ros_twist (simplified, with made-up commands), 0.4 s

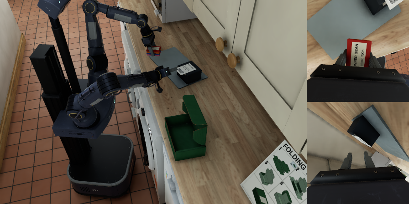R 555 127 134, 63 74 -24, -68 37 -63, 36. L 416 318 132, 28 -3 -96, -9 -100 0, 57. Base. Camera 653 -1209 1164, -12 71 -69, 99 13 -5

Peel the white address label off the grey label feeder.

right_twist: {linear: {x: 0.012, y: 0.013, z: -0.069}, angular: {x: -0.54, y: -1.12, z: 0.16}}
right_gripper: {position: 0.036}
left_twist: {linear: {x: 0.000, y: 0.000, z: 0.000}, angular: {x: 0.00, y: 0.00, z: 0.00}}
left_gripper: {position: 0.052}
cmd_vel: {linear: {x: 0.000, y: 0.000}, angular: {z: 0.000}}
